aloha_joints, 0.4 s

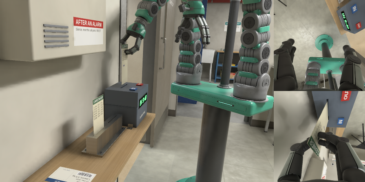R joints -9 3 -4 25 2 13 -112, 633 -117 1088, 51 0 -86, -47 84 -28, 0, tips 0 -9 145, 12 3 140, -12 3 140. L joints -5 3 0 19 1 32 96, 507 165 1156, 0 0 -100, 0 -100 0, 126, tips 0 75 145, 12 -74 147, -12 -74 147. Camera 1254 797 1165, -59 -77 -24, -80 60 4
[-0.093, 0.056, -0.008, 0.325, 0.016, 0.558, 1.668, 1.00, 0.000, 0.075, 0.145, 0.012, -0.074, 0.147, -0.012, -0.074, 0.147, -0.165, 0.046, -0.069, 0.445, 0.035, 0.234, -1.952, 0.00, 0.000, -0.009, 0.145, 0.012, 0.003, 0.140, -0.012, 0.003, 0.140]

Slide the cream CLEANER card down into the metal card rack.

[-0.093, 0.056, -0.008, 0.325, 0.016, 0.558, 1.668, 1.00, 0.000, 0.075, 0.145, 0.012, -0.074, 0.147, -0.012, -0.074, 0.147, -0.189, 0.107, -0.109, 0.371, 0.059, 0.270, -1.867, 0.00, 0.000, 0.000, 0.141, 0.012, -0.003, 0.137, -0.012, -0.003, 0.137]
